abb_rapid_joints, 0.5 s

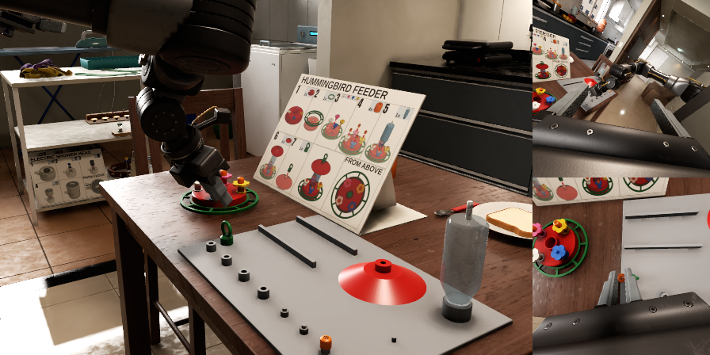R joints 76 40 -101 107 -58 -47 -29, 580 -266 95, 56 -5 -83, -8 -100 0, 13. L joints 37 38 -13 129 -58 14 -82, 443 97 411, 11 -99 -7, -92 -13 36, 110. Torso joints 763. Base. Camera -30 -921 422, 71 63 -31, 67 -75 0
T_ROB_R: MoveAbsJ [76.3,40.2,-100.7,106.8,-58.2,-47.0,-28.6], vmax, fine, tool0;
T_ROB_R: g_MoveTo 13.4;
T_ROB_L: MoveAbsJ [37.2,37.7,-13.4,128.6,-58.4,14.1,-81.6], vmax, fine, tool0;
T_ROB_L: g_MoveTo 110.0;
Set_torso [762.6];
Set_base [0.0,0.0,0.0];

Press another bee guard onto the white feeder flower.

T_ROB_R: MoveAbsJ [77.7,25.7,-100.4,93.4,-51.9,-39.3,-42.6], vmax, fine, tool0;
T_ROB_R: g_MoveTo 0.5;
T_ROB_L: MoveAbsJ [37.3,37.7,-13.4,128.6,-58.4,14.1,-81.4], vmax, fine, tool0;
